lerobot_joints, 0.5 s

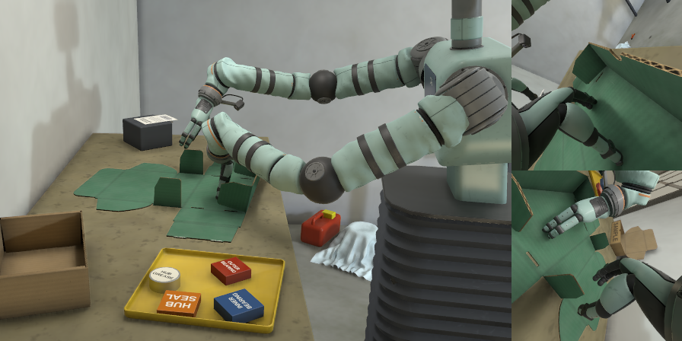R joints 71 30 -34 55 97 -74 -52, 687 -107 96, 44 -2 -90, 5 100 0, 47, tips 13 9 105, 17 69 106, 3 69 105. L joints 60 16 -32 65 90 -84 -29, 575 -7 11, 13 -2 -99, -5 100 -3, 81, tips 11 11 103, 17 -87 105, 2 -87 104. Torso joints 221. Base. Camera 307 1300 537, 13 -93 -34, -99 -15 4
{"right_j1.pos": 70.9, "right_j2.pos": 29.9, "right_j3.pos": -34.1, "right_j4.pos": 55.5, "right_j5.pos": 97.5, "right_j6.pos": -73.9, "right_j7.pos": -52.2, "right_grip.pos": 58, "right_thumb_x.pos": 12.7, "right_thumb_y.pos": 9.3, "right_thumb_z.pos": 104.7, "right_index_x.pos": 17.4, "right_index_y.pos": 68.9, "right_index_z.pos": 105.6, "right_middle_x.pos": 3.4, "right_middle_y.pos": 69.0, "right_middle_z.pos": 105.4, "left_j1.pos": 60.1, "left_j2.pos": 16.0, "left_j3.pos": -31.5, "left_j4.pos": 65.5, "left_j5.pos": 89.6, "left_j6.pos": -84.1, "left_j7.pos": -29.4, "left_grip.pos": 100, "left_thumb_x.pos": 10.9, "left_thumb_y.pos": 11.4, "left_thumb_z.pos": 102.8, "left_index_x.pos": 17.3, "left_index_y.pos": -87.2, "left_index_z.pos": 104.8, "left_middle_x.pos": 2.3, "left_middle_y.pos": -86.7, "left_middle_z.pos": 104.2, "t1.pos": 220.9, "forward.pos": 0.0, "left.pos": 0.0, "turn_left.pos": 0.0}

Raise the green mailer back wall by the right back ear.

{"right_j1.pos": 70.5, "right_j2.pos": 29.5, "right_j3.pos": -33.7, "right_j4.pos": 54.2, "right_j5.pos": 97.9, "right_j6.pos": -73.7, "right_j7.pos": -54.9, "right_grip.pos": 58, "right_thumb_x.pos": 12.5, "right_thumb_y.pos": 9.1, "right_thumb_z.pos": 104.7, "right_index_x.pos": 17.3, "right_index_y.pos": 69.1, "right_index_z.pos": 105.6, "right_middle_x.pos": 3.3, "right_middle_y.pos": 69.2, "right_middle_z.pos": 105.4, "left_j1.pos": 59.8, "left_j2.pos": 15.4, "left_j3.pos": -31.5, "left_j4.pos": 63.2, "left_j5.pos": 89.4, "left_j6.pos": -83.4, "left_j7.pos": -31.4, "left_grip.pos": 89, "left_thumb_x.pos": 13.0, "left_thumb_y.pos": 7.4, "left_thumb_z.pos": 103.8, "left_index_x.pos": 18.2, "left_index_y.pos": -86.0, "left_index_z.pos": 104.9, "left_middle_x.pos": 3.3, "left_middle_y.pos": -86.5, "left_middle_z.pos": 105.6, "t1.pos": 220.0, "forward.pos": 0.0, "left.pos": 0.0, "turn_left.pos": 0.0}
